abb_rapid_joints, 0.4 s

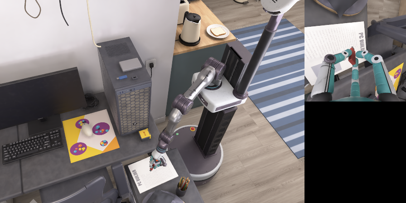R joints -28 94 66 -13 60, 515 246 123, 46 25 -85, 78 -57 26, 13, tips 0 -16 123, 7 4 120, -14 8 123. Torso joints 782. Camera 808 846 1584, -25 -57 -78, -93 36 4
MoveAbsJ [-28.2,94.4,66.5,-12.7,60.3], vmax, fine, tool0;
g_MoveTo 13.3;
Set_thumb [0.0,-15.7,123.0];
Set_index [7.4,4.3,120.2];
Set_middle [-13.6,7.9,123.2];
Set_torso [782.4];

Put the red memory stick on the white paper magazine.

MoveAbsJ [-28.3,93.7,67.3,-12.8,60.4], vmax, fine, tool0;
g_MoveTo 0.0;
Set_thumb [0.0,-10.4,121.2];
Set_index [7.3,4.1,120.1];
Set_middle [-8.6,3.3,120.6];
Set_torso [745.8];
